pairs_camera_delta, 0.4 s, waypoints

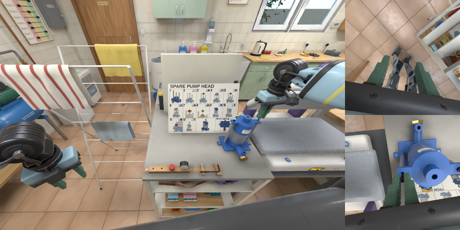R 411 2 546, 0 77 64, -99 10 -12, 8. L -338 218 402, 1 76 65, 80 -39 46, 48. Base. Head -8 40. Camera 567, 0 -77 -64

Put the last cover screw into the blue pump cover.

R: position x=+0 y=+8 z=+5 grip=-8 | L: position x=+0 y=+0 z=+0 | base forward=+0 left=+0 turn_left=+0.0
